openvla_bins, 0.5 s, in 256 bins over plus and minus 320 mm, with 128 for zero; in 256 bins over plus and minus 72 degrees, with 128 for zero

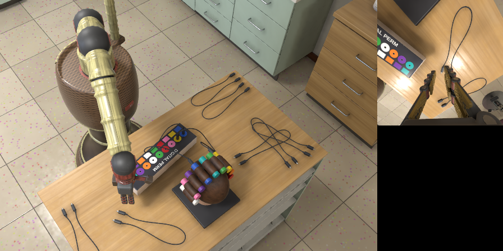R -229 271 1534, -7 54 84, 0 84 -54, 24. Base. Camera 2437, 2 -56 -83

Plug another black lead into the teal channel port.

117 154 154 126 142 150 47 128 128 128
